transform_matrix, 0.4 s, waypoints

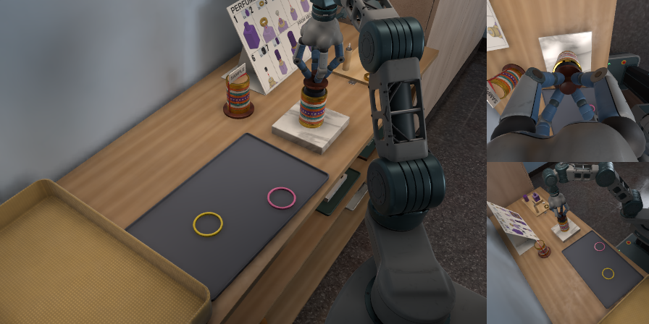R 506 -419 200, 0 0 -100, -62 78 0, 25, tips 0 -22 157, 21 0 157, 0 23 157, -23 0 157. Base. Camera 56 508 843, 44 -57 -69, -81 -59 -2
matrix: -0.783 -0.622 0.003 0.506 -0.622 0.783 0.004 -0.419 -0.005 0.001 -1.000 0.200; gripper: 0.025; thumb: 0.000 -0.022 0.157; index: 0.021 0.000 0.157; middle: 0.000 0.023 0.157; ring: -0.023 0.000 0.157
base: 0.000 0.000 0.000

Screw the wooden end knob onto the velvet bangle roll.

matrix: -0.781 -0.624 0.003 0.507 -0.624 0.781 0.001 -0.419 -0.003 -0.001 -1.000 0.197; gripper: 0.010; thumb: 0.000 -0.012 0.153; index: 0.005 -0.001 0.149; middle: 0.000 0.005 0.148; ring: -0.005 -0.001 0.148
